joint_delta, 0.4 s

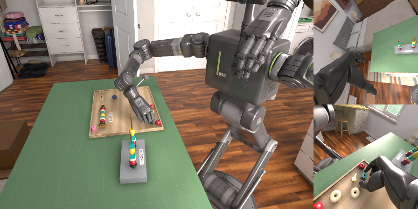R joints 64 66 -79 105 116 -67 -51, 333 -233 23, -31 3 -95, 12 99 0, 17, tips 16 24 125, 15 69 125, 7 43 74, -10 40 66, -22 39 59. L joints 132 53 -76 112 98 -105 60, 362 218 439, 0 0 -100, -100 0 0, 96, tips 15 12 123, 21 -106 124, 4 -106 125, -13 -107 122, -28 -104 102. Torso joints 313. Base. Camera 887 484 643, -55 -66 -51, -77 64 0

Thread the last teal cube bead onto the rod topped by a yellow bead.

R500500500500499500500490t499507500i500494500m500500500r500500500l500500500 B500500500
